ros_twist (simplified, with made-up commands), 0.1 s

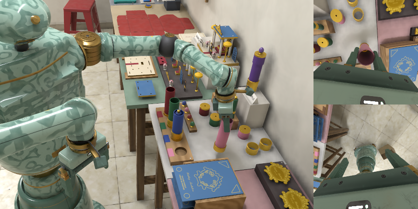R 435 -96 284, 0 0 -100, 0 -100 0, 110. L 567 454 172, 19 9 -98, 47 -88 0, 41. Base. Camera 885 -413 941, -47 63 -61, 78 62 4

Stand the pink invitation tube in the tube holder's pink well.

right_twist: {linear: {x: 0.000, y: 0.000, z: 0.000}, angular: {x: 0.00, y: 0.00, z: 0.00}}
right_gripper: {position: 0.110}
left_twist: {linear: {x: -0.176, y: -0.147, z: 0.018}, angular: {x: -0.09, y: 0.18, z: 0.00}}
left_gripper: {position: 0.035}
cmd_vel: {linear: {x: 0.000, y: 0.000}, angular: {z: 0.00}}
